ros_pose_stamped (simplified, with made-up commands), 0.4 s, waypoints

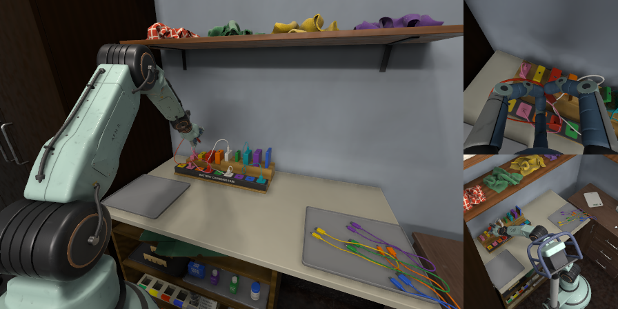R 735 202 198, 76 19 -62, 3 -97 -26, 3, tips 0 -3 132, 12 7 132, -10 6 131. Base. Camera -144 -360 551, 85 35 -40, 38 -93 0
pose: {position: {x: 0.7349, y: 0.2016, z: 0.1975}, orientation: {x: -0.898, y: 0.040, z: -0.420, w: 0.125}}
gripper: {position: 0.0034}
thumb: {thumb_x: 0.0000, thumb_y: -0.0031, thumb_z: 0.1318}
index: {index_x: 0.0124, index_y: 0.0071, index_z: 0.1323}
middle: {middle_x: -0.0103, middle_y: 0.0057, middle_z: 0.1309}
base: {forward: 0.0000, left: 0.0000, turn_left: 0.000}

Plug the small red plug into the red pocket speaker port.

pose: {position: {x: 0.7819, y: 0.1785, z: 0.1944}, orientation: {x: -0.830, y: 0.258, z: -0.454, w: 0.198}}
gripper: {position: 0.0000}
thumb: {thumb_x: 0.0000, thumb_y: 0.0005, thumb_z: 0.1289}
index: {index_x: 0.0074, index_y: 0.0041, index_z: 0.1293}
middle: {middle_x: -0.0083, middle_y: 0.0047, middle_z: 0.1298}
base: {forward: 0.0000, left: -0.0001, turn_left: 0.000}
